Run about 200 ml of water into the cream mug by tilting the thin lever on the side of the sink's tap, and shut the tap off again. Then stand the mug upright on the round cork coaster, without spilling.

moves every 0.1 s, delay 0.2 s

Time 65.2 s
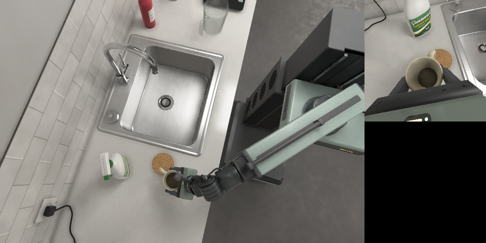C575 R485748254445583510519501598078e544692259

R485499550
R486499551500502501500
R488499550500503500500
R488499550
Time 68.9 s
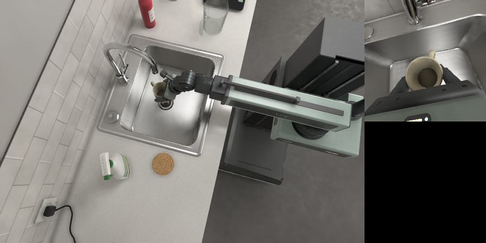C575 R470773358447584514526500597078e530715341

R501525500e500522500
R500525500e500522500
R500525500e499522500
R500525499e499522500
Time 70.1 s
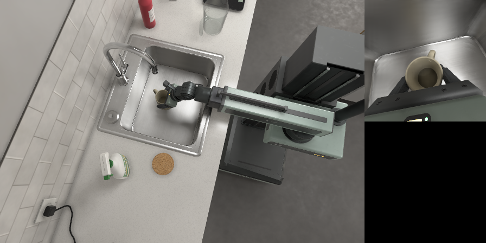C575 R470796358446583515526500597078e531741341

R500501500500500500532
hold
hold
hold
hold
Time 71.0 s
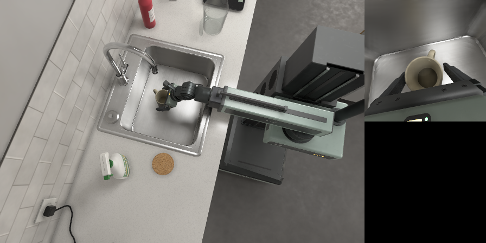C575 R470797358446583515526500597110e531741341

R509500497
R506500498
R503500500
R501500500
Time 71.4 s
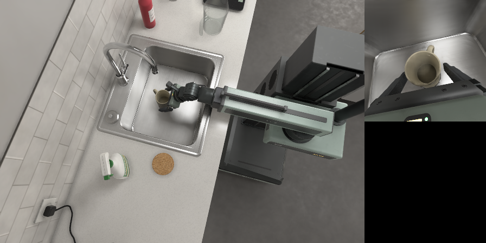C575 R474797357446583515526500597110e534741340

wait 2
R500499500
R500495500e499495501
R500490500e499489501
R500484500e499484501
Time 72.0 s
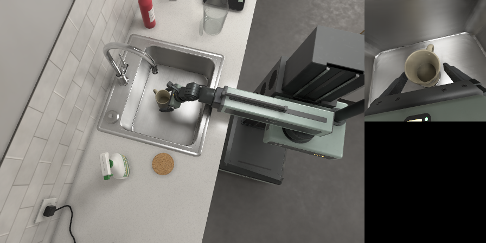C575 R474796357446583515526500597110e535741340

R500480500e500481501
R500476500e502479500
R500472500e504478500
R500473500e503478500
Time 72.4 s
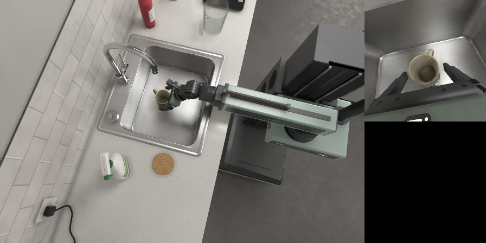C575 R474788357445583515526500597110e535732340

R500474500e501478500
R500474500e501478500
R500474500499500498500e501478500
R500475500e500478500
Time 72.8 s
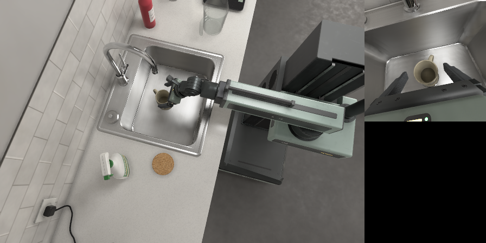C575 R474778357444582515526500597110e536725339

R500475500e500478500
R500475500e500478499
R500473500e501478499
R500474500e501478499
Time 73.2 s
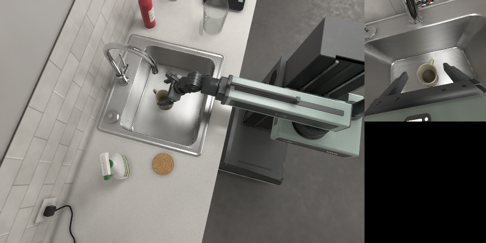C575 R474769357445582515526500597110e536715340

R500475499e500478500
R500474500e500478499
R500474500e501478500
R500474500e501478500
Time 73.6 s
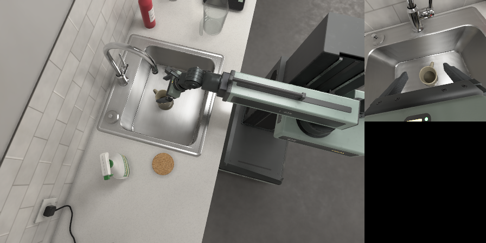C575 R474757357444582515526500597110e536702340

R500474500e501478500
R500474500e500478500
R500476500e499478500
R500479500e497478500
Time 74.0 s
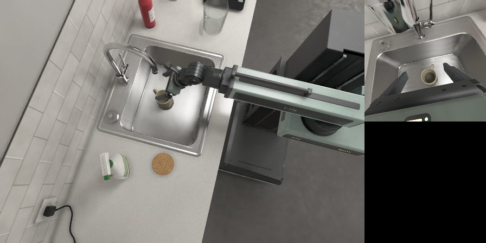C575 R475748357444582515526500597110e536695340

R500484500e496482500
R500490500e498489500
hold
hold
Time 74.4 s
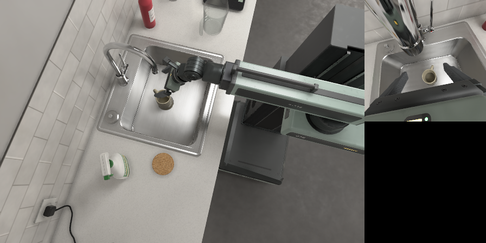C575 R475741357446583514526500597110e535686340

hold
R502499507500497501485
R504498516501494501460
R500497529501491502460
R492496539500488503460
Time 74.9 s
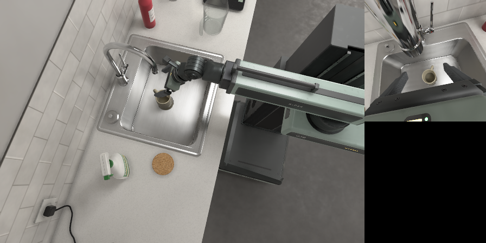C575 R475740359445583513523500597110e537685344

R479496542500487502500
R467497539500488502460
R458497531501490502462
R454497524501492502500
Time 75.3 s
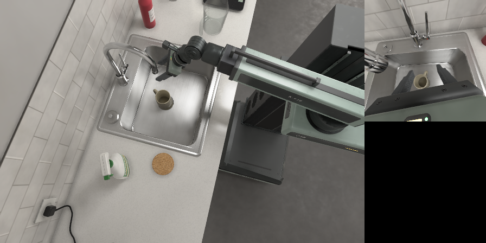C575 R471739373442581504508500600070e533685359

R450497516500494502500
R448498511500496501500
R451498506500497501500
R455498501500498501500
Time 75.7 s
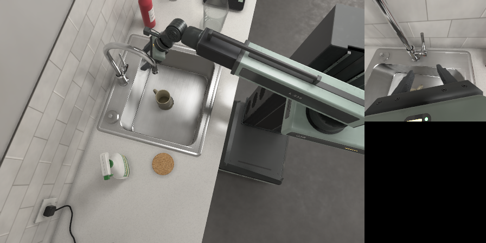C575 R448738385440580496494500600069e509685376

R463498499500499501500
R471498498
R481498498
R488499499
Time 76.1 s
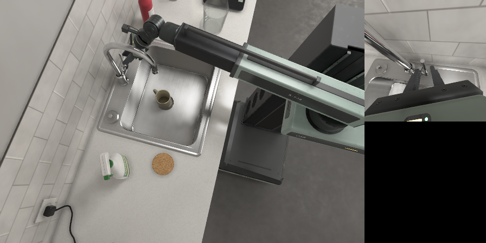C575 R432738386439579494491500600032e495685378

R494499499
hold
hold
hold
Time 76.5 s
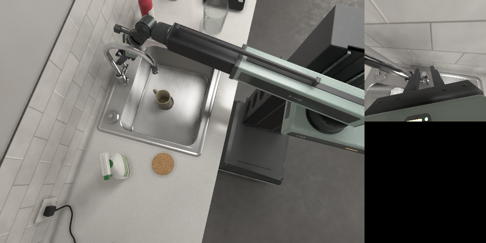C575 R426738385439579494491500600032e489685378

hold
R500500500500500500468
hold
hold
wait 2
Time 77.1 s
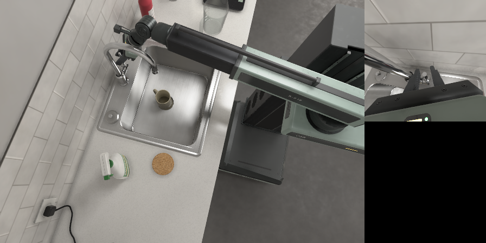C575 R426738385439579494491500600031e490685378

hold
R501500499503499500500
R504500499506497500500
R508501498509494500500
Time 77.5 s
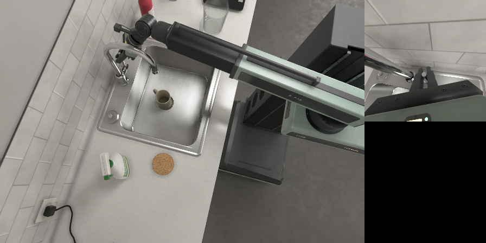C575 R426737385439579492491503599012e489685379

R513502497513489499500
R516503496515486498500
R514504496516485498500
R512505497517486498500
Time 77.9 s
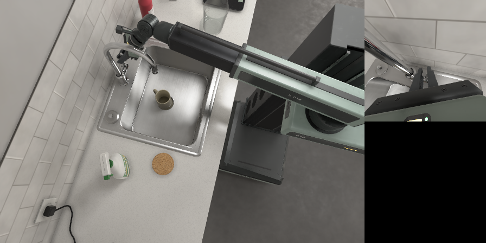C575 R428738384439579491479496598014e492685379

R510505497517488498500
R506504497515491499500
R502503497511495499500
hold
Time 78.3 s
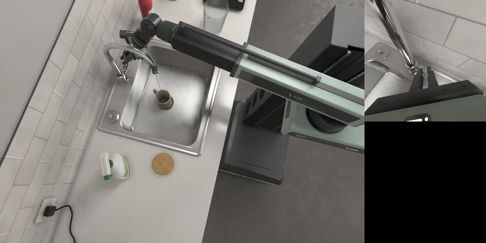C575 R433739384442581489459482589014e494685379

hold
hold
hold
hold
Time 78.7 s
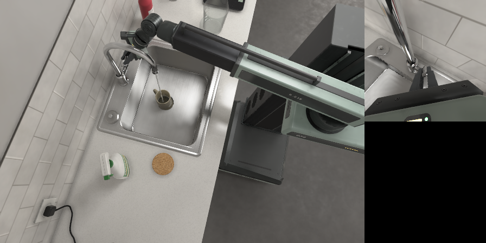C575 R433739384442581489457481588013e494685379

hold
hold
hold
hold
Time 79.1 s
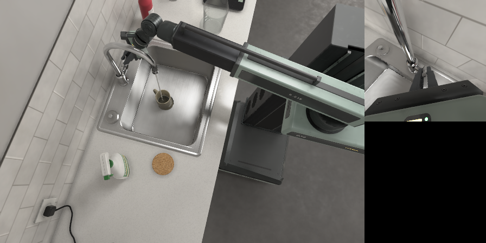C575 R433739384442581489457481588013e494685379

hold
hold
hold
hold
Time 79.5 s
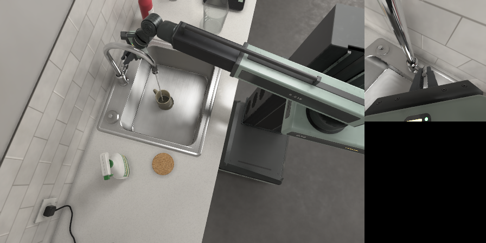C575 R433739384442581489457481588013e494685379

hold
hold
hold
hold
